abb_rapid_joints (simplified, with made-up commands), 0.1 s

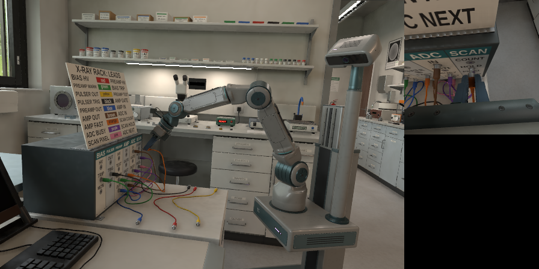R joints -15 27 -43 90 32 34 -20, 683 -185 182, 57 -20 -79, -34 -94 0, 11. Torso joints 301. Base. Camera 711 1079 439, -21 -97 -15, -98 21 6
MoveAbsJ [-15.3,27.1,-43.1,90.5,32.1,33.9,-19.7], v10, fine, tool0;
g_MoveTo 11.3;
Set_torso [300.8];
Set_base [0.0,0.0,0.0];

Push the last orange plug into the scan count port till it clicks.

MoveAbsJ [-14.7,27.9,-42.9,89.3,32.4,34.5,-19.6], v50, fine, tool0;
g_MoveTo 0.4;
